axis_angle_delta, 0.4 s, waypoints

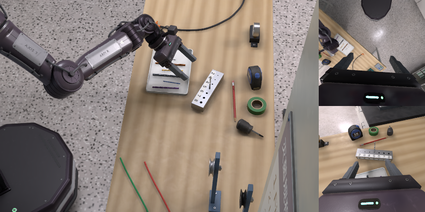R 634 -421 939, 43 -63 -65, -79 -60 5, 80. L 511 -36 1275, 0 0 -100, 0 100 0, 110. Camera -47 -1363 2295, 30 51 -80, 84 -54 -3

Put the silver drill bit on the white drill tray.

right position: 0.2 -1.6 0.1; rotation: -0.75 -0.62 -0.22 17.4
left position: 0.0 0.0 0.0; rotation: -0.85 -0.51 0.11 0.1
